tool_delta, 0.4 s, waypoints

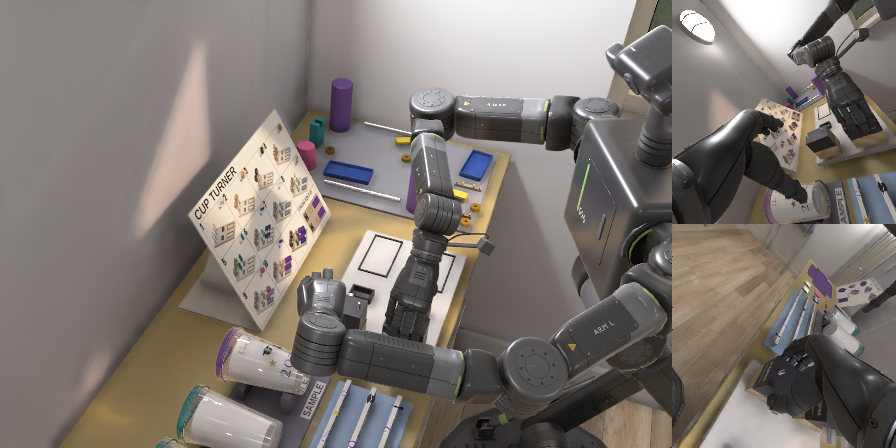R 214 1126 1080, -4 100 1, -33 0 -95, 54, tips 16 11 124, 22 80 125, 4 80 126, -13 80 122, -27 74 109. L 44 985 959, 0 89 45, -6 45 -89, 96, tips 15 12 123, 21 -106 124, 4 -106 125, -13 -107 122, -28 -104 102. Base. Camera 2029, 3 63 77, 100 -6 0

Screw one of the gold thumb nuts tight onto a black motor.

R500500500500500500512t500496500i499508500m500507500r500508500l500516500 L500499501500500500500 B500499500
